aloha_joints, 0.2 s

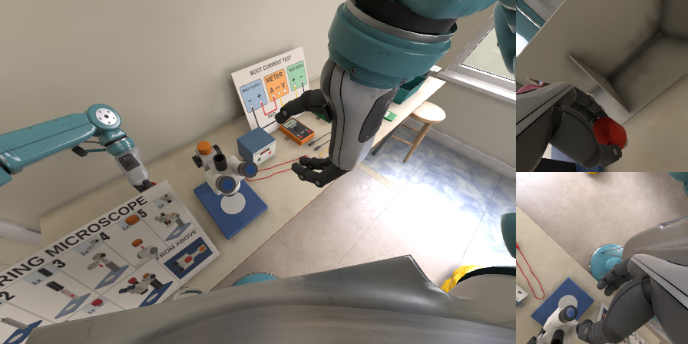R joints 114 30 -63 134 119 -102 -101, 302 -93 429, 60 37 -70, -60 -36 -71, 59, tips 15 10 124, 21 83 126, 4 84 126. L joints 84 41 -96 68 118 -93 -124, 452 276 129, 1 0 -100, 84 54 0, 36, tips 15 -20 124, 21 -72 125, 4 -71 125. Torso joints 326. Base. Camera 133 -12 610, 56 -9 -82, -16 -99 0
[1.463, 0.723, -1.682, 1.189, 2.060, -1.615, -2.166, 0.38, 0.015, -0.020, 0.124, 0.021, -0.072, 0.125, 0.004, -0.071, 0.125, 1.986, 0.531, -1.094, 2.335, 2.069, -1.774, -1.771, 0.61, 0.015, 0.010, 0.124, 0.021, 0.083, 0.126, 0.004, 0.084, 0.126, 0.326, 0.000, 0.000, 0.000]

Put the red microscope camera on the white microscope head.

[1.551, 0.696, -1.653, 1.213, 2.109, -1.672, -2.048, 0.23, 0.017, -0.040, 0.120, 0.020, -0.058, 0.122, 0.004, -0.065, 0.123, 1.987, 0.531, -1.093, 2.336, 2.071, -1.774, -1.769, 0.62, 0.015, 0.010, 0.124, 0.021, 0.083, 0.126, 0.004, 0.084, 0.126, 0.325, 0.000, 0.000, 0.000]
